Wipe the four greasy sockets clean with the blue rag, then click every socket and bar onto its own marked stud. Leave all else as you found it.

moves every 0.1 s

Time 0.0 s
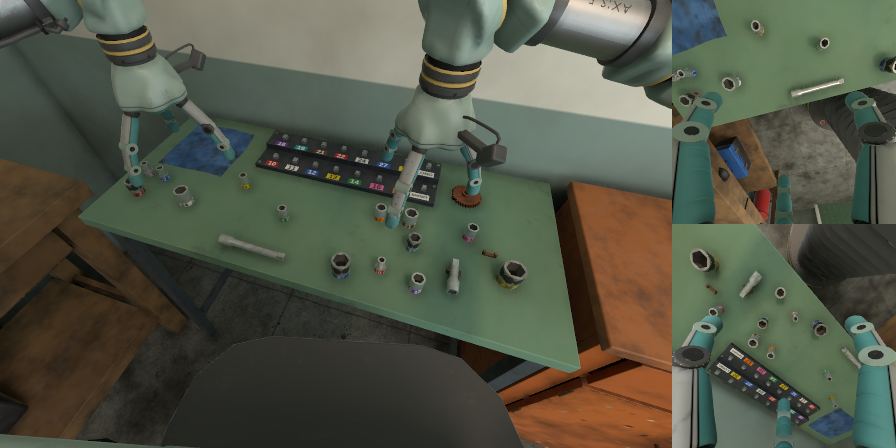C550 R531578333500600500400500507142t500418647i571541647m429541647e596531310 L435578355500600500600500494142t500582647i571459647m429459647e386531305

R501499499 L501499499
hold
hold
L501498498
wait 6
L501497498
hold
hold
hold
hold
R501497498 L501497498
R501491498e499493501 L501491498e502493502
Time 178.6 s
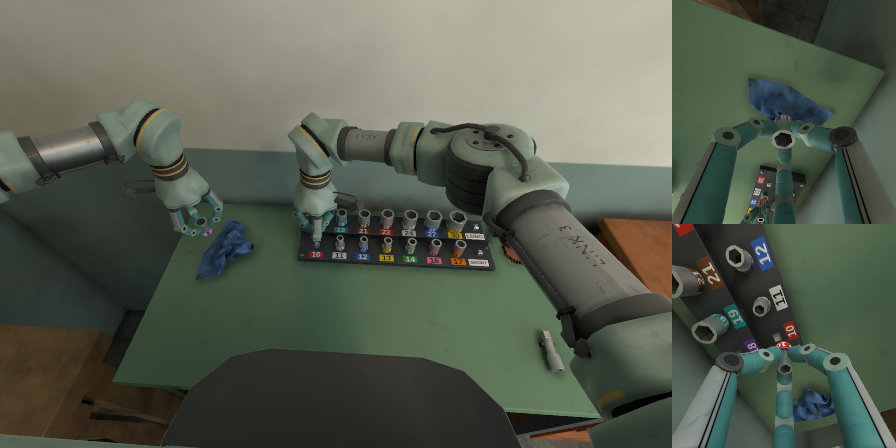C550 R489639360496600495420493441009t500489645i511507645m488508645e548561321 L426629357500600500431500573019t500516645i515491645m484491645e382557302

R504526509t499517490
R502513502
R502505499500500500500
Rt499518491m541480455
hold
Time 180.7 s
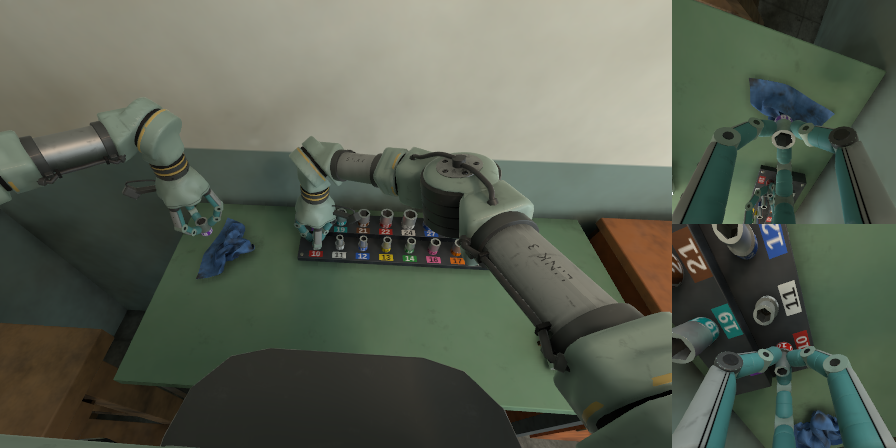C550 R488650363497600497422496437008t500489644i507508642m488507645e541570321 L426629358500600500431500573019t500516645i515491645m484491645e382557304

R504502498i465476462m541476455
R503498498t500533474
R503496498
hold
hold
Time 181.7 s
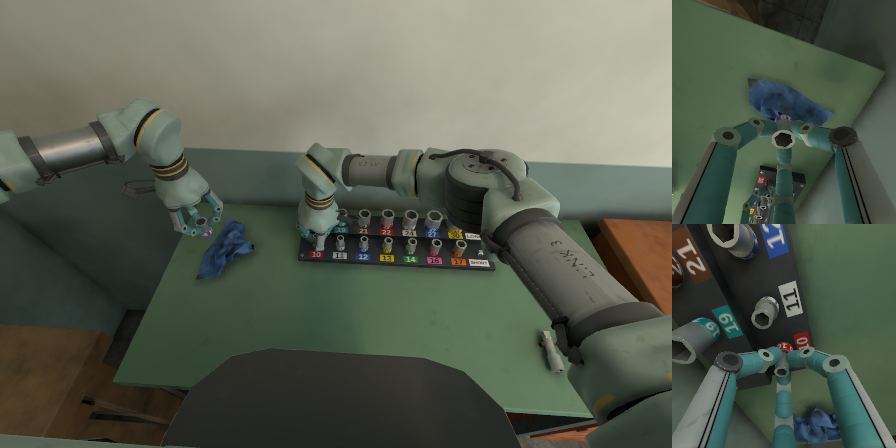C550 R489650361492599506423498436008t500489644i506508642m487507646e551569320 L426629357500600500431500573019t500517645i515491645m484491645e383557302

R504511497
R503512497500501500500
R503507498
R503503498 Lt499477487m530518477
R503499498 Lt499477487
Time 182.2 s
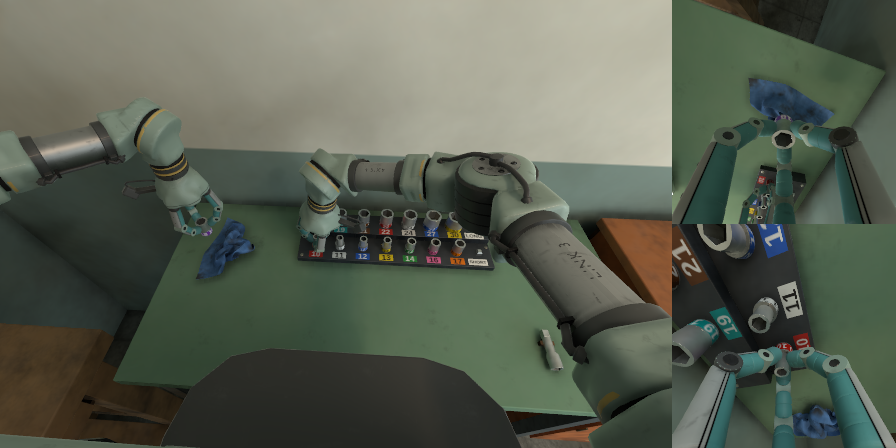C550 R489651361489599509423498437008t500489644i506508642m487507646e553570321 L426629358500600500431500573019t500516645i515491645m484491645e382557304

R503495498 Lt499477487
Lt499477487i473516481
Lt499478487
R503495497 Lt499478487
Lt499477487
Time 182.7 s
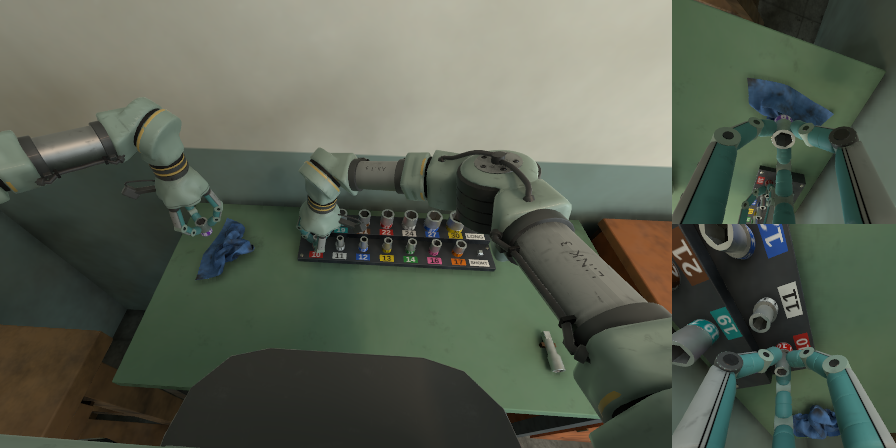C550 R489650360490599508423497437008t500489644i506508642m486507646e553570320 L426629357500600500431500573019t500517645i515491645m484491645e382557302

hold
R503495498
Rt500518489i480486484m526485481
R503496498t500499500i499500500m501500500 Lt499477487
R503495498t500498500i501500500m499501500 Lt499477487
R503493498t500498500i502501500m498501500 Lt499477487m530519476
R502487499t500497499i503501499m498501499 Lt499477487
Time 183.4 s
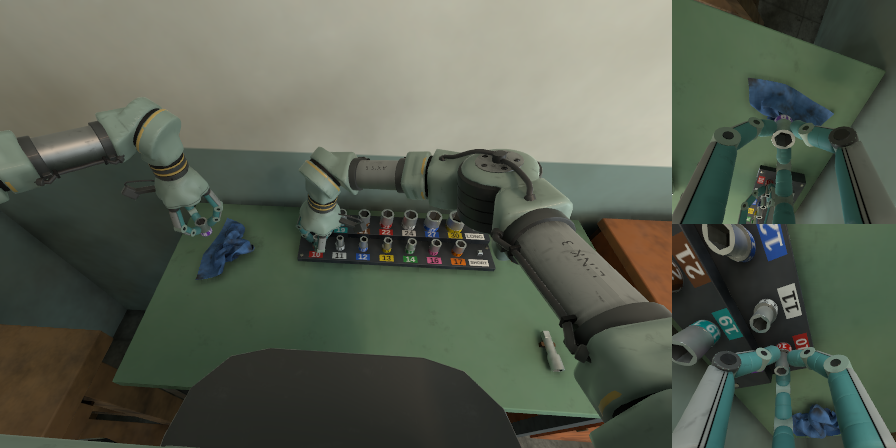C550 R490650360490599508422498437014t500486644i507509643m483509647e554569320 L426629357500600500431500573019t500516645i515491645m484491645e382557302

R501479499t500491501i509504501m495503499 Lt499477487
R502475495500499500500t500487502i515506503m491507499 Lt499477487
R503477489500497500500t500488502i515505503 Lt499477487
R508485474500493499500t500492501m495504500 Lt499477487
R513494457500487498500i506502501 Lt499477487
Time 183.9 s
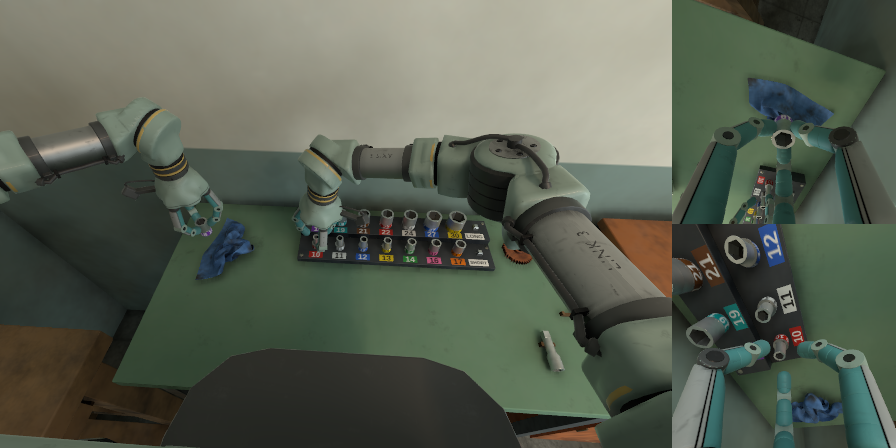C550 R490642358490599508424498435040t500472646i522514645m474515646e557564321 L426629357500600500431500573019t500517645i515491645m484491645e382557302

R518500441500482498500t500498500i503501501 Lt499477487
R522503431499478498500 Lt499477487
R523503427499477498500 Lt499477487
R523503426499477497500i501500500 Lt499477487
R522503426499477497500 Lt499477487
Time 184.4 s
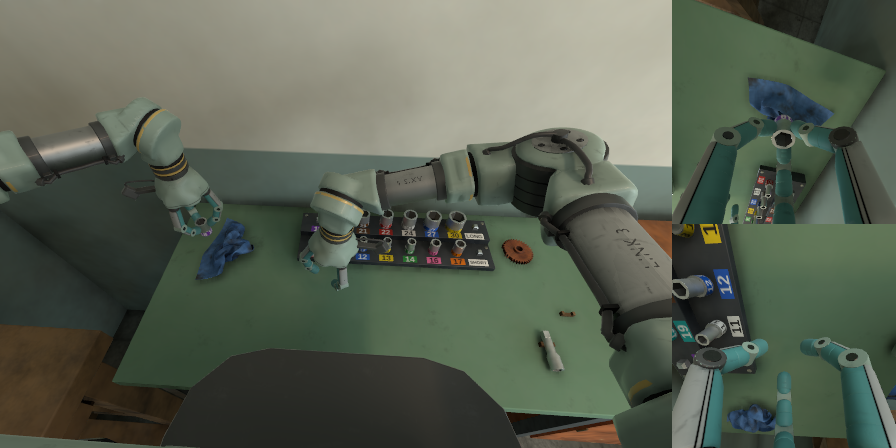C550 R498643332491599505445500416043t500471646i525515646m474515646e569562321 L426629357500600500431500573019t500517645i515491645m484491645e382557302

R522503426499477497500 Lt499477487
R522504426498477497500 Lt499477487
R523504426498477497500 Lt499477487
R523504426498477497500e497501500 Lt499477487
R522503428499477497500 Lt499477487
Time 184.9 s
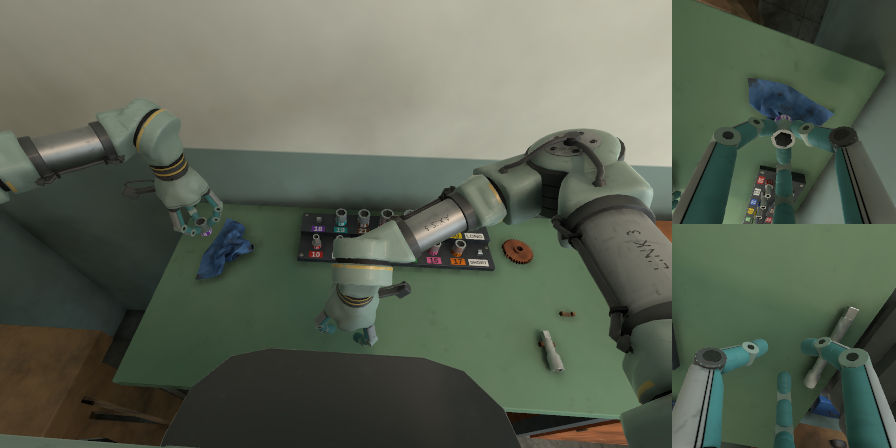C550 R506645303494600502474500403044t500471646i526515646m474515646e573562320 L425629357500600500431500573019t500517645i515491645m484491645e382557303

R519504437499480497500 Lt499477487
R514507453499486498500 Lt499477487
R509507471499492499500 Lt499477487
R505505486 Lt499477487
R503502494500498500500 Lt499477487
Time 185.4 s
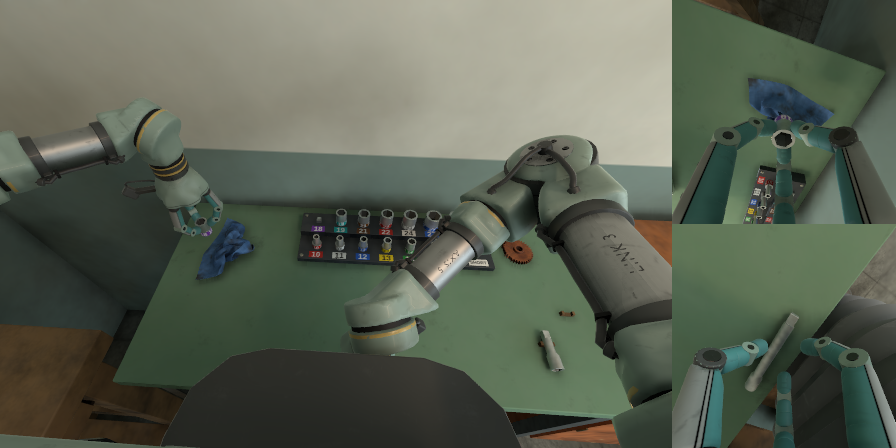C550 R512648285497600500493500400044t500471646i526515646m474515646e569565320 L426629357500600500431500573019t500517645i515491645m484491645e382557303

R501500498 Lt499477487
Lt499477487
Lt499477487
Lt499477487
Lt499477487
Lt499477487
Lt499477486i473515481m530520476
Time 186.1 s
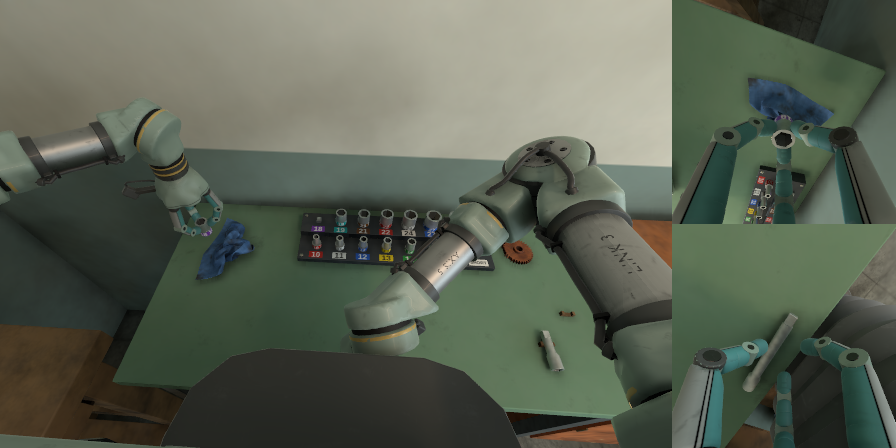C550 R512648285497600500494500400044t500471646i526515646m474515646e568565320 L426629357500600500431500573019t500517645i515491645m484491645e382557303

Lt499477487
Lt499477487
R500500499 Lt499477486i472515481
Lt499477486
Lt499477486
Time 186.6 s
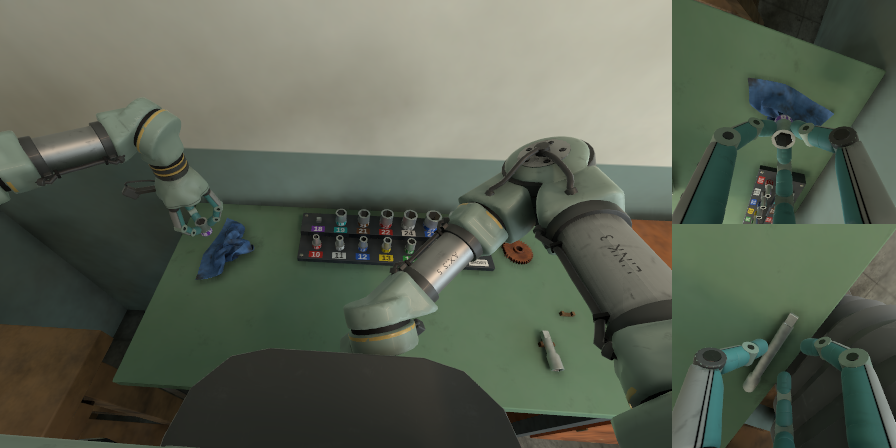C550 R511648285497600500494500400044t500471646i526515646m474515646e568565320 L426629357500600500431500573019t500517645i515491645m484491645e382557303

R501500499 Lt499477486
R501505500500501499500 Lt499477486i473516481m531519475
R502511502 Lt499477486
R501518502 Lt499476486i472516481
R501522501 Lt499476486m531520475
R501520500 Lt499476486
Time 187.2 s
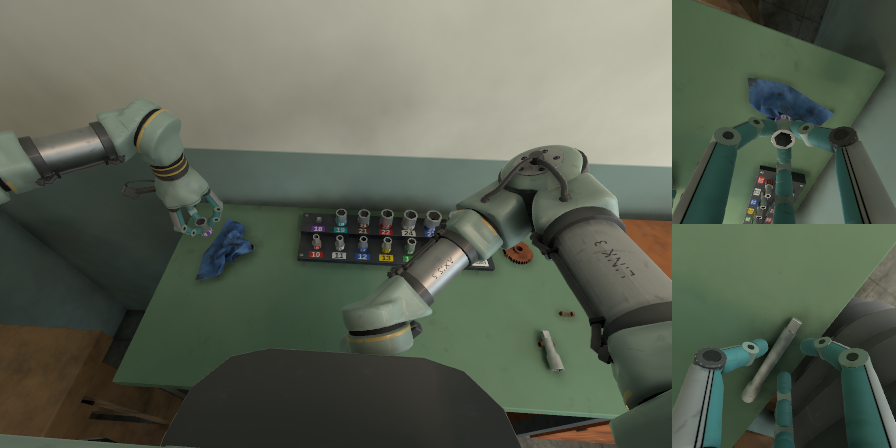C550 R512653286498600500493500400044t500471646i526515646m474515646e568569320 L426629357500600500431500573019t500516645i515491646m484491645e382557303

R501515499 Lt499477487m530520476
Lt499477487i472516481m529519477
R501503498 Lt499477487
Lt499477487
Lt499477487i473515482
R501500499i501501501 Lt499477487
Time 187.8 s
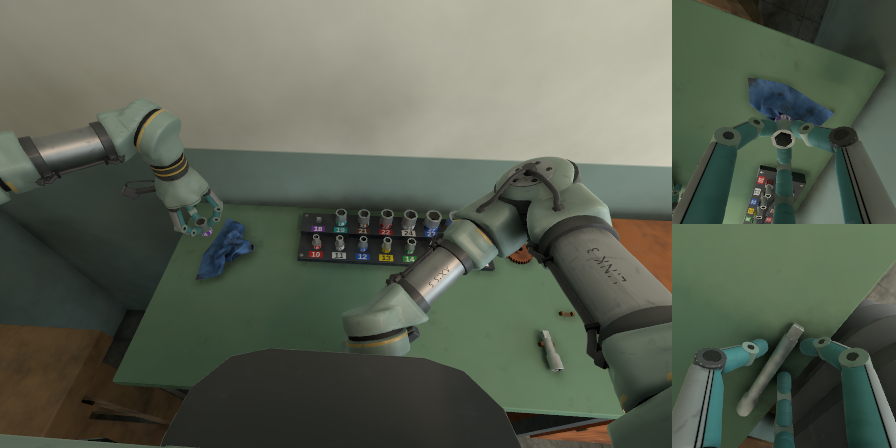C550 R512657286498600500493500400043t500471646i525514646m474515646e568572319 L426629357500600500431500573019t500517645i515491646m484491645e382557303

Lt499477487
Rt500504500i497499501m504498500 Lt499478487
Lt499478487i474515482
Lt499478487
Rt500504500i496498500m504498500 Lt499477487m530519476
Ri496498500m504498500 Lt499477487i473515482
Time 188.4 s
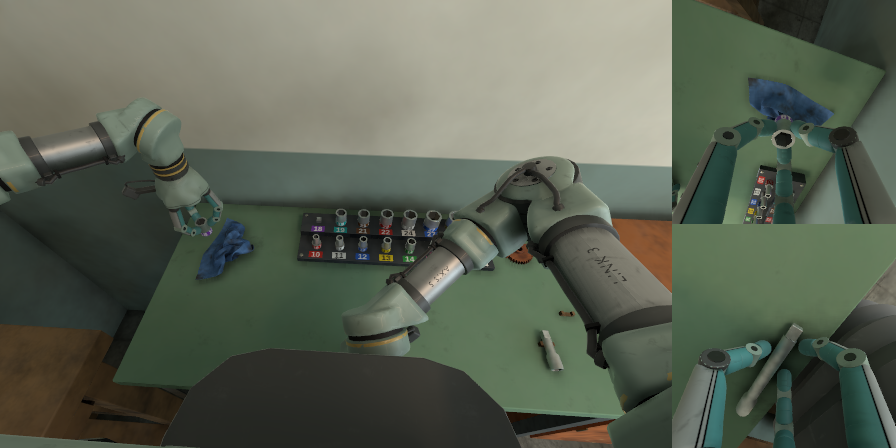C550 R512657286498600500493500400036t500475646i524514646m478513646e568572319 L425629357500600500431500573019t500517645i515491646m484491645e382557303

Rt500504500i496498500m504498500 Lt499477487
Rt500504500i496498500m504497500 Lt499477487
Rm504497500 Lt499477487m529519477
Rt500504500i496498500m504497500 Lt499477487
Rt500504500m504498500 Lt499477487
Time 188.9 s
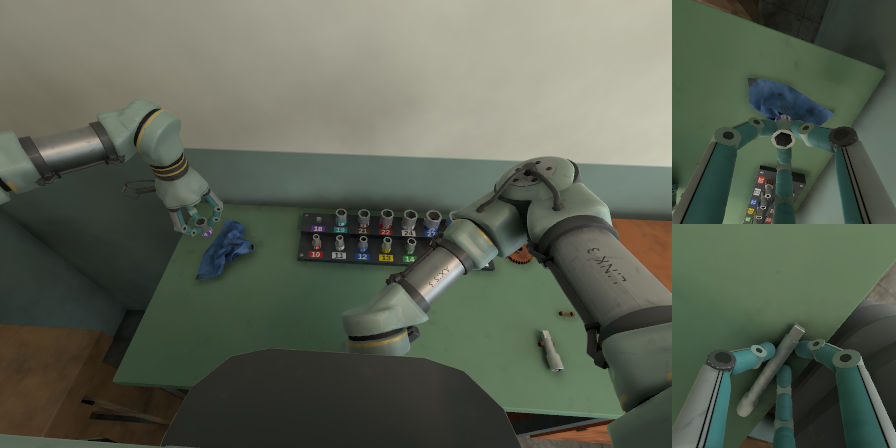C550 R512657286498600500493500400026t500480646i520511646m483510647e568572319 L426629357500600500431500573019t500517645i515491646m484491645e382557303

Rt500499500i497498500m500499500 Lt499478487i474515482
Ri497498500m499500500 Lt499478487
Ri496498500 Lt499478487
Lt499477487i473515482m530519476
Ri497498500 Lt499477487
Ri496498500 Lt499477487
